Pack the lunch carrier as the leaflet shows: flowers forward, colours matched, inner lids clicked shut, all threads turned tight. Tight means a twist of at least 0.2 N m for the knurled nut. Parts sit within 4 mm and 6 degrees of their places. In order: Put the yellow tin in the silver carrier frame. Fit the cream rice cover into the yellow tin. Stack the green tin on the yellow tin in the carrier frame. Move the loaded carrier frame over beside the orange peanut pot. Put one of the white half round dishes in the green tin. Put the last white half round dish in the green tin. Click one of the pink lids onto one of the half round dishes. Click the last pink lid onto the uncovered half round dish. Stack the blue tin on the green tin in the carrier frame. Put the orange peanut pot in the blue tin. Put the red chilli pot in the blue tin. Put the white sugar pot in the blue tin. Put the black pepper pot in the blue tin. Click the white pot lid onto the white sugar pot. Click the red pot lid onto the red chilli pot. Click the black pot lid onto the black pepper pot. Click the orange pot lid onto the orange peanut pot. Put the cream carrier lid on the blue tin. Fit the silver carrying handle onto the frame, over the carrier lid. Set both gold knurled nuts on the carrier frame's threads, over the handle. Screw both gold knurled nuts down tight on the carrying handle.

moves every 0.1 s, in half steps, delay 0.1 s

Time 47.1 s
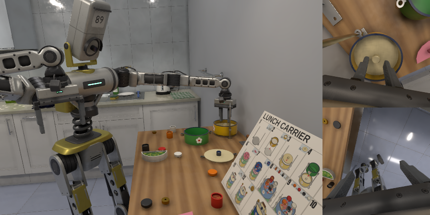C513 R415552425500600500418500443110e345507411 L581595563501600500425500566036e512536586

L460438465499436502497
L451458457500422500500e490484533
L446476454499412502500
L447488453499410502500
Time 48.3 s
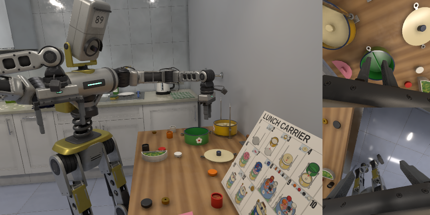C513 R415552425500600500418500443110e345507411 L548587535501600500459500409026e508536595

L452538458499428502500
L461544463500454500500
L473544475500476500500
L486536487
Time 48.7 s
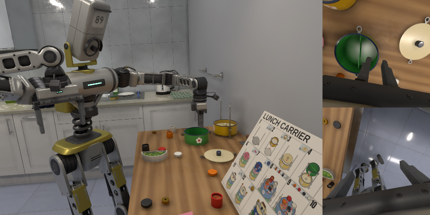C513 R415552425500600500418500443110e345507411 L540595528500600500500500400026e509539593

L495522497
L498510499
L500502500
hold
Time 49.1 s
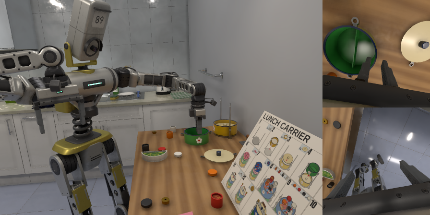C513 R415552425500600500418500443110e345507411 L538600526500600500504500400026e509541592

hold
L501506503
L502514504
L501522503501500503500
L500528500
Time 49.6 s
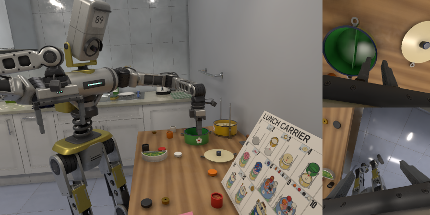C513 R415552425500600500418500443110e345507411 L538602526500600500504500400026e509542592

L500528500500500500500
L499522502500500500488
L500512500
L500504500500500500476
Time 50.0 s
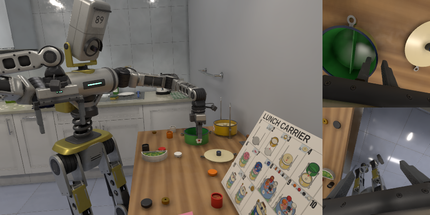C513 R415552425500600500418500443110e345507411 L538607527499600500504500400024e509543592

L500502500
L500498500
L500486500
L502468501
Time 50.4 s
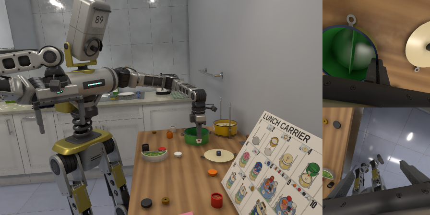C513 R415552425500600500418500443110e345507411 L538608526499600500504500400004e509544591

L504438505500504500500e501470510
L507410511500510500500e502466508
L516390521501524498500e499464513
L525382533501542498500
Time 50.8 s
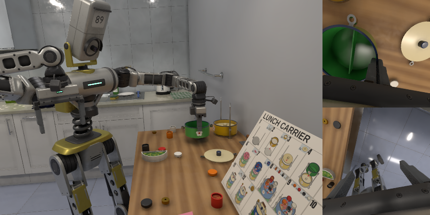C513 R415552425500600500418500443110e345507411 L539592528500600500498500400004e509537594

L534382545500558500500
L539388553502568501500
L544394560502578501500
L548400565501586498500
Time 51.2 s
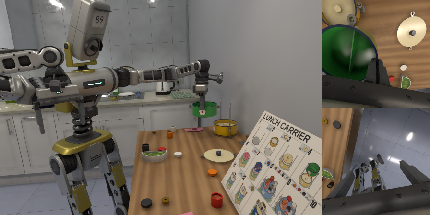C513 R415552425500600500418500443110e345507411 L546570537500600500461499408004e508531596

L552410570501592498500
Re500500500 L554424571503594499500e500462496
L551450567503590499500e500464496
L548474560501580498500e500480496
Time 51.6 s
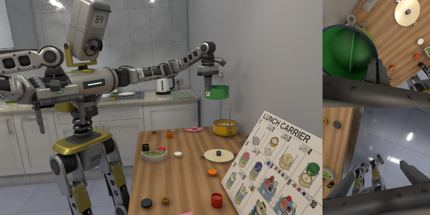C513 R415552425500600500418500443110e345507411 L558549553499600499408499460004e508523596

L541508549501556498500e496500502
L530540536501532498500e493510512
L517570522
L508582507501504498500
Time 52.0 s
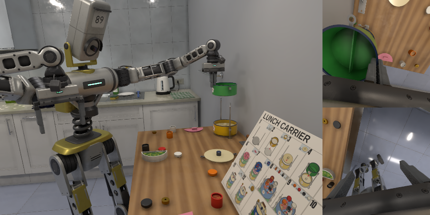C513 R415552425500600500418500443110e345507411 L565551562499600499400499495004e508523597

L502568501
L500542500
L500518500
hold
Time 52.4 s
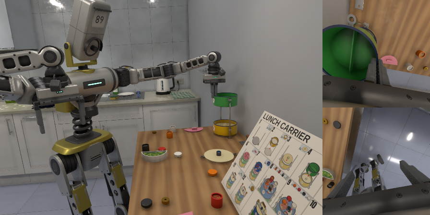C513 R415552425500600500418500443110e345507411 L566565564499600500400499496004e506527600

hold
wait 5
L501498498501498498500
L501498498501496498500
L500502500
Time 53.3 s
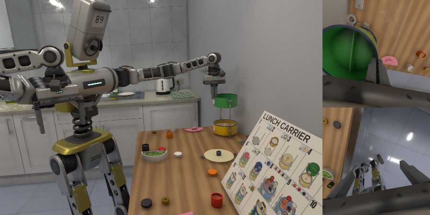C513 R415552425500600500418500443110e345507411 L566566563500600500400500495004e506527600

L500506500
L500510500
L500510500
L499510502
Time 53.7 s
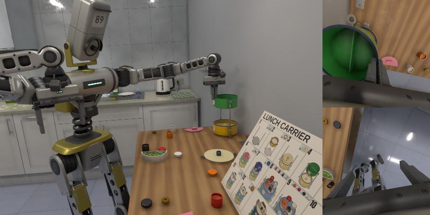C513 R415552425500600500418500443110e345507411 L566568563500600500400500495004e506528600

L500508500
L500506500
hold
hold
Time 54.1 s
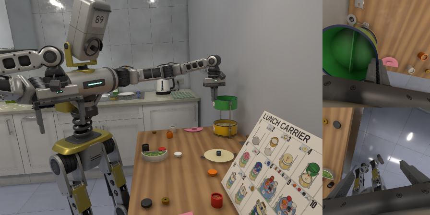C513 R415552425500600500418500443110e345507411 L566570563500600500400500495004e506529601

hold
L500510500
L500526500
L500548500
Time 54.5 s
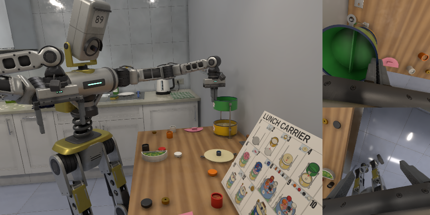C513 R415552425500600500418500443110e345507411 L566572563500600500400500495004e506529601

L500564500
L500572500
L500568500
L500552500
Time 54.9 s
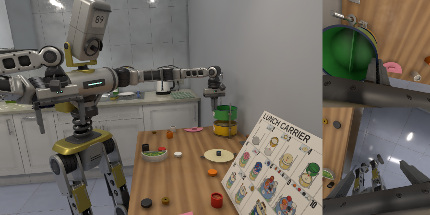C513 R415552425500600500418500443110e345507411 L566586563499600500400499494004e505532602

L500532500
L500514500
L500504500500498500518
hold
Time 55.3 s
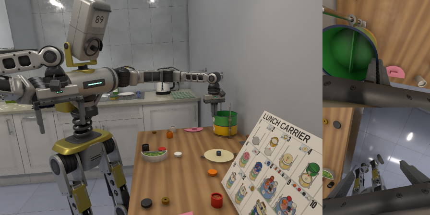C513 R415552425500600500418500443110e345507411 L566592563500600500400500494004e505534602

hold
hold
L500498500
L500486500
L500470500
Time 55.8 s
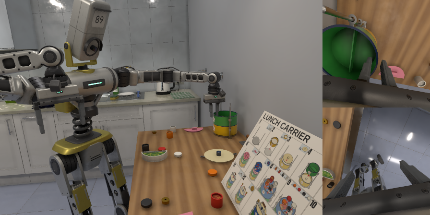C513 R415552425500600500418500443110e345507411 L566591563499600500400499494022e505534602

L504446498500494500500
L508428491500480500503e509476489
L517428480500454500500
L525436473500430500504
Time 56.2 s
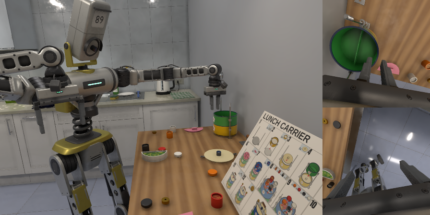C513 R415552425500600500418500443110e345507411 L568577561500600500403500476025e507530599

L531450467500414500500
L533458464500408500500
L533462464500406500500
L533468464500406500504
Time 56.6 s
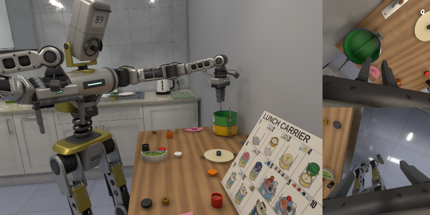C513 R415552425500600500418500443110e345507411 L574568555500600500432500427026e511528590

L532476465500410500500
L528484468500416500500
L522492474500436500500
L519498479501458498500
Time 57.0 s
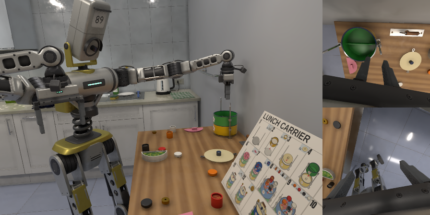C513 R415552425500600500418500443110e345507411 L581563547500600500495500400030e515524572

L513510486501480498500
L507518495500494500500
L504514498
hold
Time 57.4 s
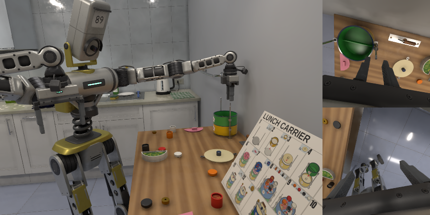C513 R415552425500600500418500443110e345507411 L583566545500600500504500400030e515524567

hold
hold
L501508503
L501514503501500498500
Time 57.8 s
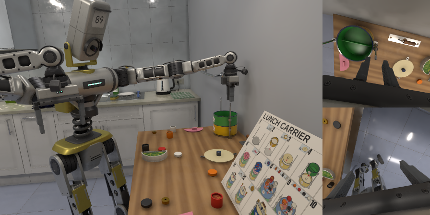C513 R415552425500600500418500443110e345507411 L583566545500600500504500400030e515524567

L501520503
L501526503e501506510
L500540500
L500550500
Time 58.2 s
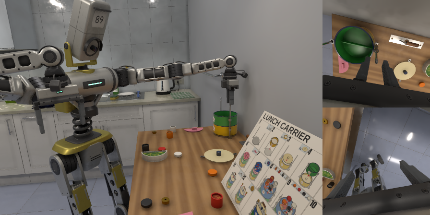C513 R415552425500600500418500443110e345507411 L583572545501600500504500400030e515526570

L500546500
L500530500500500500486
L500514500
L500504500
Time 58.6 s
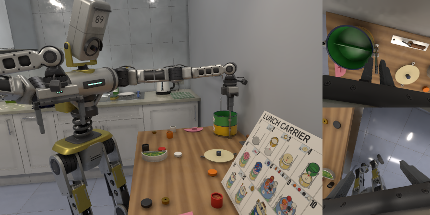C513 R415552425500600500418500443110e345507411 L583579545501600500504500400016e515530571

hold
L500500500500500500484
hold
hold
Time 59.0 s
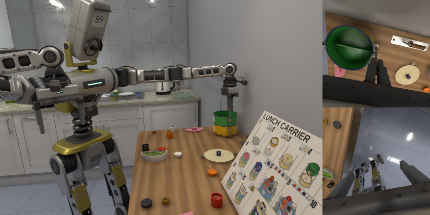C513 R415552425500600500418500443110e345507411 L583579545501600500504500400005e515530571

hold
L500498500
L498488499
L491474495
L469454482
L439444469
L411442458
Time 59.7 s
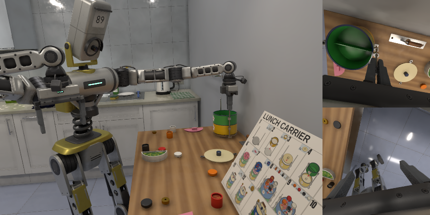C513 R416552425500600500418500443110e345507411 L580576543501600498504498400005e515530575

L396454448e491494548
L389470444e492494534
L385480442
L385488442
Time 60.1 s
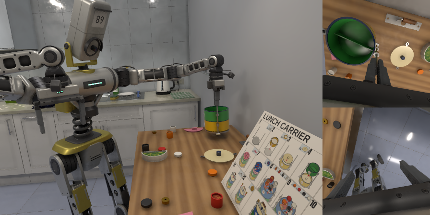C513 R415552425500600500418500443110e345507411 L559568533501600498504498400005e512529586

L386496441
L393508445
L405516452
L434530466
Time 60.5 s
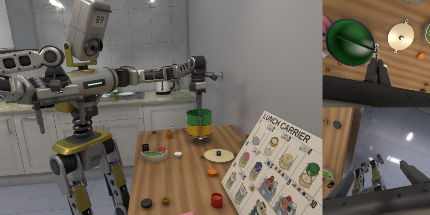C513 R415552425500600500418500443110e345507411 L533569519501600498504498400005e512532587

L463538481e504512486
L483536493e502506492
L496526500e501506494
L499510502e502500492
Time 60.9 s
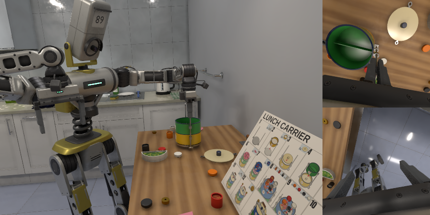C513 R415552425500600500418500443110e345507411 L525578515500600498504498400006e512534586

hold
L500500504
L500500504
L499494502500500500500
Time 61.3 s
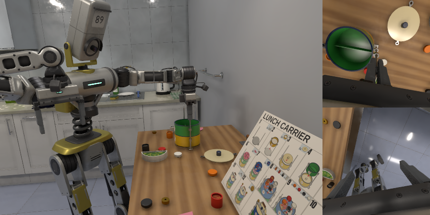C513 R415552425500600500418500443110e345507411 L526579515501600499504499400005e512534586

hold
L500494500
hold
L500492500500500500500
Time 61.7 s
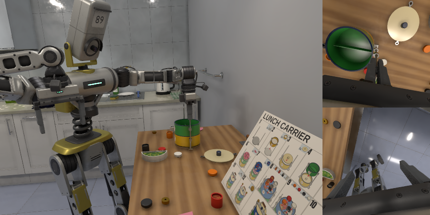C513 R415552425500600500418500443110e345507411 L526579515501600498504498400005e512534586

hold
hold
L498494499
L498494499502500501525
L498500499
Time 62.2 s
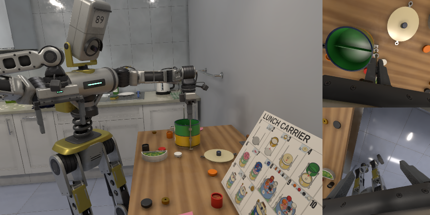C513 R415552425500600500418500443110e345507411 L526578515501600497504497400005e512534587

hold
hold
hold
hold
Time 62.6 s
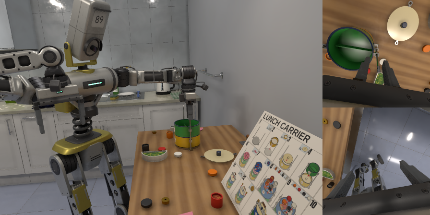C513 R415552425500600500418500443110e345507411 L525578515501600498504498400030e512534586

hold
L499494502503500499500
L501484503504500500500
L501456503
L500426500
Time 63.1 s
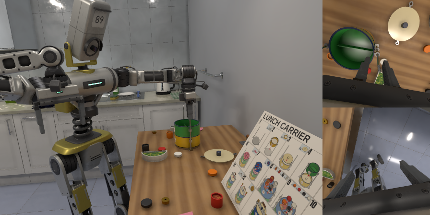C513 R415552425500600500418500443110e345507411 L525577515501600500504500400030e512533585

L493416496500510500500
Re500500500 L485428494502524501497e504460486
L476454490502548501500e503466488
L467480485500572500500e501472491
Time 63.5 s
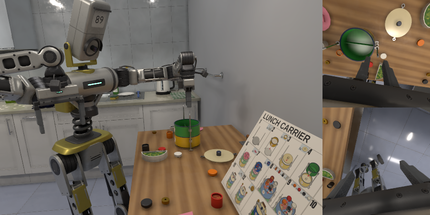C513 R415552425500600500418500443110e345507411 L524561515500600500496500400027e513527583

L460506481500588500500e500482496
L458520480500596500497
L456530481500598500500
L457536479500598500500
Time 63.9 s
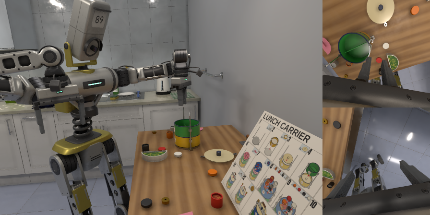C513 R415552425500600500418500443110e345507411 L516560511501600500438500421024e514523581

L457540479500598500500
L457544479500598500497
L456548481500598500500e504516481
L456552481500598500500
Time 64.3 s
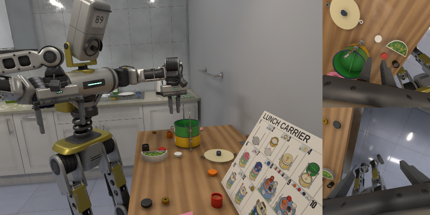C513 R415552425500600500418500443110e345507411 L505570506500600500400500493021e515529576

L456554481500598500500
L456556481500598500497
L457556479500598500500
L457560479500598500500e500522468
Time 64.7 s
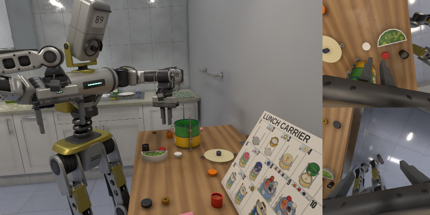C513 R415552425500600500418500443110e345507411 L496581503500600500416500555018e515533572

L457562479500598500500
L457564482500596500500
L459564483500580500500
L463562483500556500497
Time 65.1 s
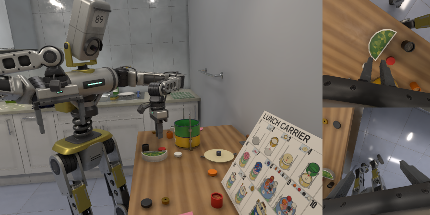C513 R415552425500600500418500443110e345506411 L486596498500600501483499598018e515541563

L475552488500530500500
L485542494
L492526498498502499500
L498510499
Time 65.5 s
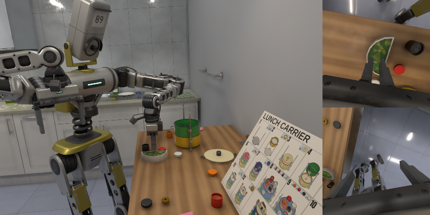C513 R415552425500600500418500443110e345506411 L481606496500600501502499600015e514545559

L500502500500500500500
hold
hold
hold
L501502503
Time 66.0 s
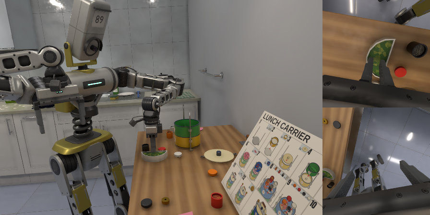C513 R415552425500600500418500443110e345506411 L481607496500600500503500600015e513546559

L500508504
L500514504
L499518502
L500518500
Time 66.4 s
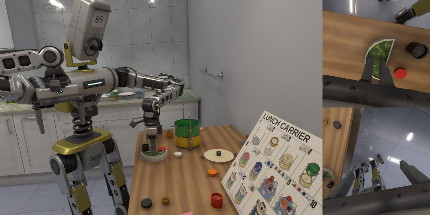C513 R415552425500600500418500443110e345507411 L481610496500600500503500600015e513546560

L500514500
L500508500
L500504500500500500526
hold
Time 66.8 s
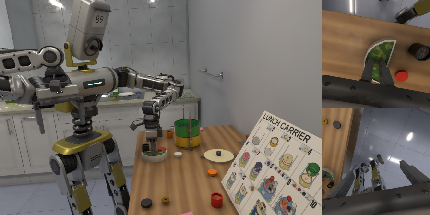C513 R415552425500600500418500443110e345507411 L481612496500600500503500600016e513548560

hold
hold
L500498500500498500500
L502486501
L505470503500498500500
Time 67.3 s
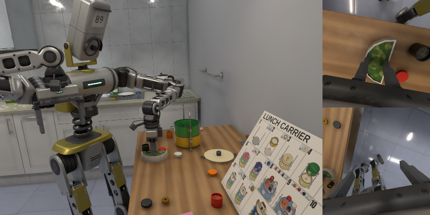C513 R415552425500600500418500443110e345507411 L481612496500600500502500600033e513548560

L516446512500486500500
L529424522500472500500
L544408532500456500500e509450549
L553400540500446500500e505444559
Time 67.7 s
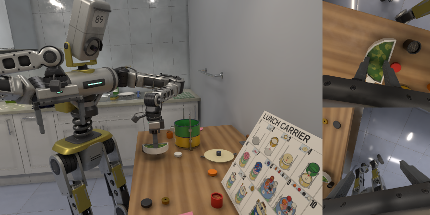C513 R415552425500600500418500443110e345507411 L484601499500600500491500600033e514543564

L560400544500438500500e500448567
L565402547502434501500
L569404549502432501500
L569408552500430500500
